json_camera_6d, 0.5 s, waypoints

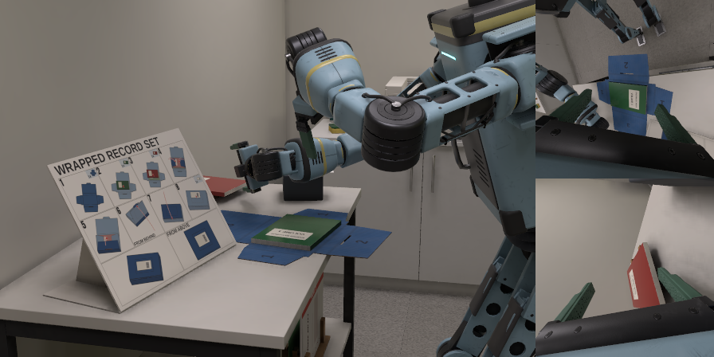R -75 -30 2059, -36 0 93, 29 95 11, 110. L 125 -90 1536, 23 75 62, -59 61 -52, 110. Base. Camera 564, -1 -97 -24
{"right": {"position": [-0.075, -0.030, 2.059], "rotation": [0.890, -0.304, 0.339, 0.285, 0.953, 0.106], "gripper": 0.110}, "left": {"position": [0.125, -0.090, 1.536], "rotation": [0.773, 0.247, -0.585, -0.592, 0.613, -0.524], "gripper": 0.110}, "base": [0.000, 0.000, 0.000]}

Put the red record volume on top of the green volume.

{"right": {"position": [-0.077, -0.022, 2.062], "rotation": [0.889, -0.306, 0.341, 0.286, 0.952, 0.108], "gripper": 0.110}, "left": {"position": [0.125, -0.090, 1.536], "rotation": [0.773, 0.247, -0.584, -0.592, 0.613, -0.523], "gripper": 0.110}, "base": [0.000, 0.000, 0.000]}
